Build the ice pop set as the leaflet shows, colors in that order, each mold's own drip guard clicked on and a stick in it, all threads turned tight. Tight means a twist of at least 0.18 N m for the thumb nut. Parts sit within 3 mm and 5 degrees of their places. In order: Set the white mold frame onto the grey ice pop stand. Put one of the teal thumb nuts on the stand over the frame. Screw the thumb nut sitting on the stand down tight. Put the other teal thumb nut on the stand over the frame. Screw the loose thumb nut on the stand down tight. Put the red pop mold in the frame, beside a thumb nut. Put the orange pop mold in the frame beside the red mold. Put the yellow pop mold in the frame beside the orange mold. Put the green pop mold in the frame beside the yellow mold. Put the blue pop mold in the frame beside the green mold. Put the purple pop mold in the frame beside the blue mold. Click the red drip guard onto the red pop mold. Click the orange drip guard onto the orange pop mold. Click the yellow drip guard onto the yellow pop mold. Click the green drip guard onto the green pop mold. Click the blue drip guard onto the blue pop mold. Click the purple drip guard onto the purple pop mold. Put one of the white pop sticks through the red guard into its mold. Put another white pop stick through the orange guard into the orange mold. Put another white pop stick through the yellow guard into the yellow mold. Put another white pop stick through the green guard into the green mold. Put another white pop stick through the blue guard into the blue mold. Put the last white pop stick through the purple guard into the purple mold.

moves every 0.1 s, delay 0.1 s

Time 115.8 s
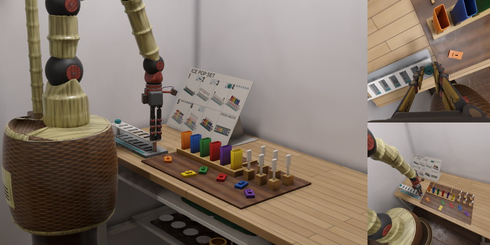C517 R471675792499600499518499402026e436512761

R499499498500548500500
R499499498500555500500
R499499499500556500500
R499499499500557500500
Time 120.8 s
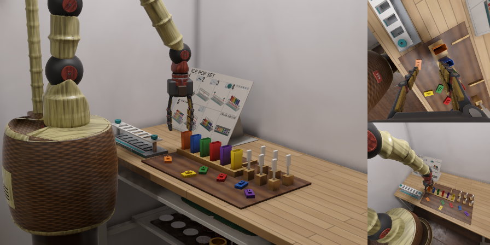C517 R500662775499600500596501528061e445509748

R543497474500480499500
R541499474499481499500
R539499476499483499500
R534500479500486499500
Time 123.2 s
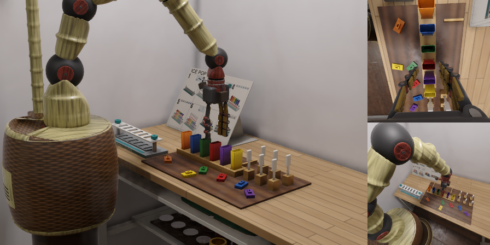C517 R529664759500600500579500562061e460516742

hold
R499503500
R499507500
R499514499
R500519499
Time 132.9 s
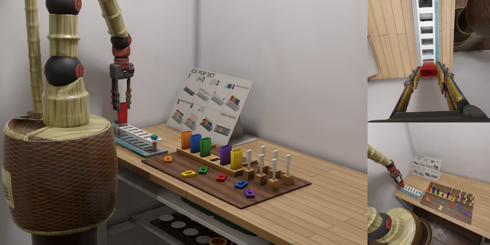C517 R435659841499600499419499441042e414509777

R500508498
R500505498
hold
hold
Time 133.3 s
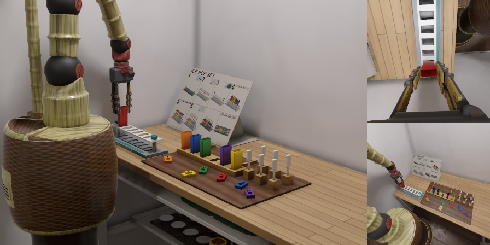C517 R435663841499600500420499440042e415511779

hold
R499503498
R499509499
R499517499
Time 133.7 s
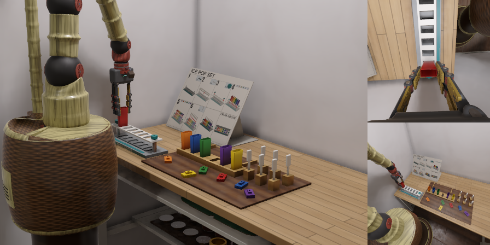C517 R435665840499600500420499440042e415512780

R500520499
R500519498
R500513499
R499508498
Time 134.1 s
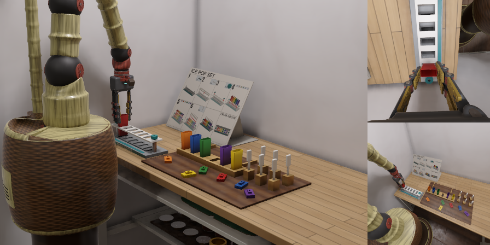C517 R435673841499600500420499440042e417516785

R499505498
hold
hold
R500498499
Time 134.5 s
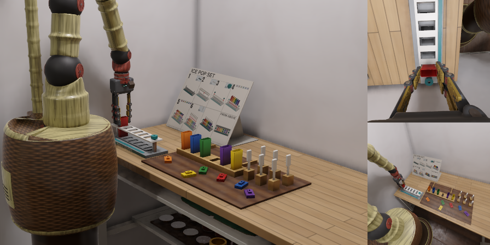C517 R435674840499600500420499440042e417517785

hold
hold
hold
R499499498500500500516
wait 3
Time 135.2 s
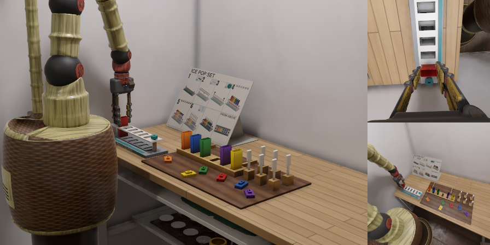C517 R435674840499600500420499440042e417517785

hold
hold
hold
hold
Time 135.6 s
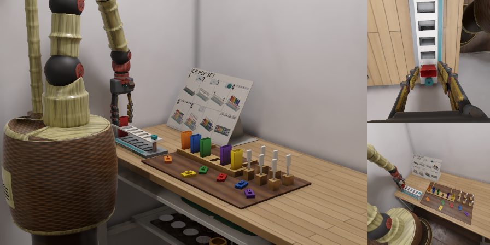C517 R435674840499600500420499440058e417517785

hold
R500495499
R500491499
R500484499
R500479498
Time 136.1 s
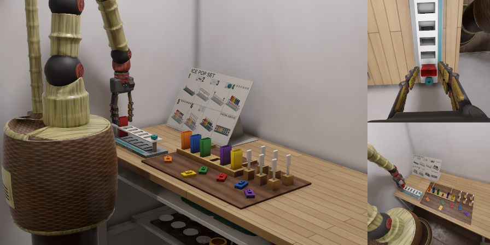C517 R435672840499600500420499440058e417515784

R504478496
R509481492
R520487484
R530490477
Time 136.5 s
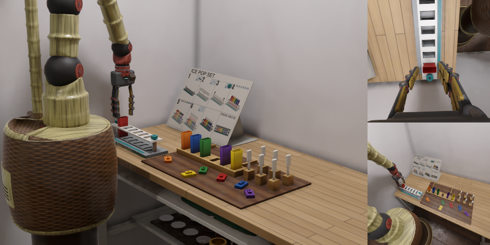C517 R438665838499600500420499440058e417511778

R539493472500500499500
R542494469
R543496467
R544496467
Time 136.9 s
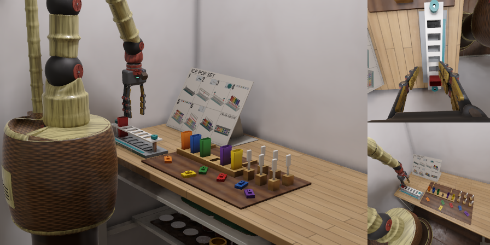C517 R454662827499600500420500440058e423509771

R545497467499499499500
R546497467
R546498467
R545498467
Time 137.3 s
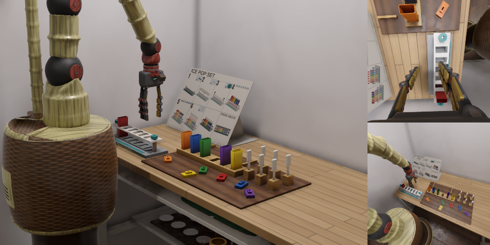C517 R472662814499600500420499439058e431509765

R544498468
R543498468500499499500
R540499471
R536500474
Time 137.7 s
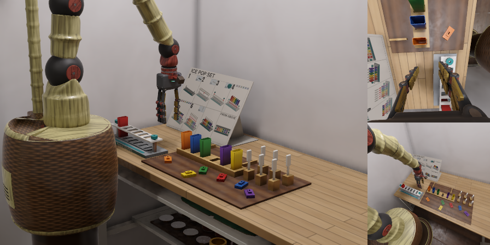C517 R490661802499600501421500439058e440510760

R529502479499500498500
R523504483
R515504489
R508504493
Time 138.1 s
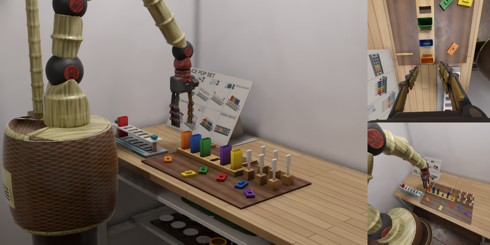C517 R501663794500600500421500439058e445512758

R503502496
R501501498
hold
hold
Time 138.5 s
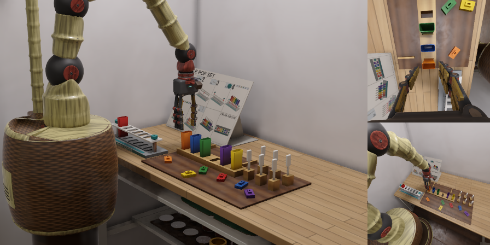C517 R502665793500600500421500439058e446513758

hold
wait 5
R500502498
R500506498
R500514497
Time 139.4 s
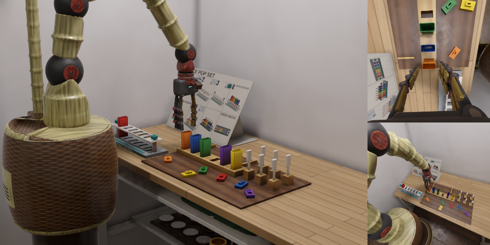C517 R502665793500600500421500439058e447514759

R500518498
R500520498
R500516498
R499511498
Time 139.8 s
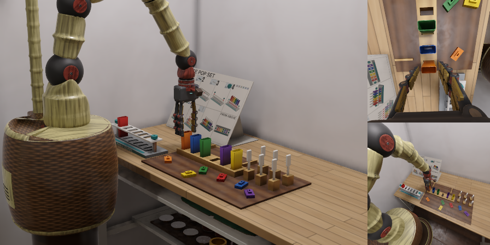C517 R503673793500600500421500439058e451518761

R499505499
R499502499
hold
hold
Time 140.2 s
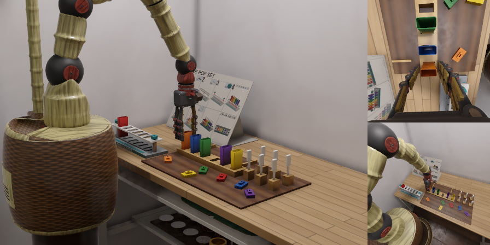C517 R503676793500600500421500439058e452519761

R500499499500500500478
hold
hold
hold
hold
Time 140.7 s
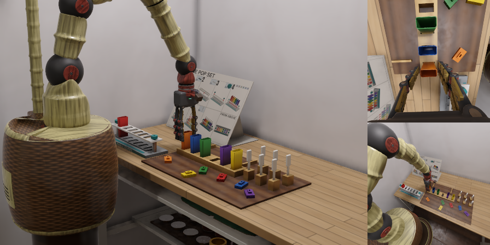C517 R503676793500600500421500439052e452519762

hold
hold
hold
R499497499500500500493
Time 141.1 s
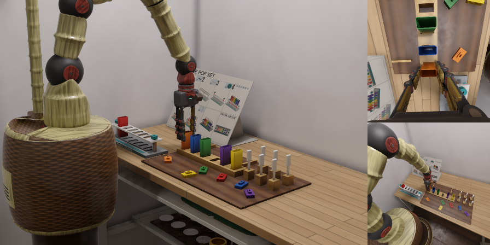C517 R503676793500600500421500439042e452519762

R499493499
R499487499
R499478499
R496469500
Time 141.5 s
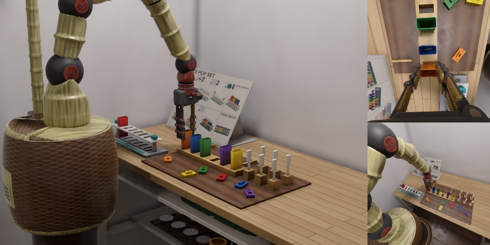C517 R503673793500600500421500439042e450517760

R488466506
R478469513
R468477519
R462483523
